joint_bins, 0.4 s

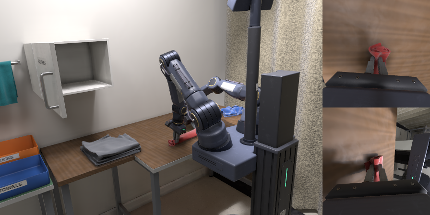R joints 3 85 17 43 -27 108 -71, 476 -128 30, -77 -4 -64, -64 -3 77, 13. L joints -17 51 -4 116 -73 20 -5, 429 100 28, 20 1 -98, 98 2 20, 11. Torso joints 537. Base. Camera -707 957 665, 80 -53 -28, -57 -82 -6

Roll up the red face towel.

128 128 128 128 128 128 128 79 128 128 128 128 128 128 128 21 128 128 128 128
